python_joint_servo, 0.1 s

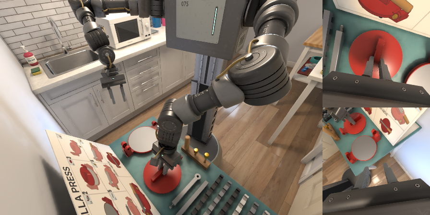R joints 98 48 -121 121 -36 -14 -81, 496 -204 182, 28 41 -87, 82 -57 0, 40. L joints 83 12 -124 79 -47 -13 -29, 593 130 31, 25 -3 -97, -14 -99 0, 16. Torso joints 883. Base. Camera 796 328 627, -56 -49 -67, -61 79 -7
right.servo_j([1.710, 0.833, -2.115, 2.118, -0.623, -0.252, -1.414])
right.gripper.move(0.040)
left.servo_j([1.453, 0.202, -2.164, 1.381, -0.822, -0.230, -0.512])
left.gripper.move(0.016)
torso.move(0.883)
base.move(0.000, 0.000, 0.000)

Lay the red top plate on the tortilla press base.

right.servo_j([1.710, 0.837, -2.116, 2.124, -0.621, -0.256, -1.417])
left.servo_j([1.524, 0.206, -2.121, 1.482, -0.902, -0.238, -0.432])
left.gripper.move(0.000)
base.move(0.000, 0.000, 0.001)
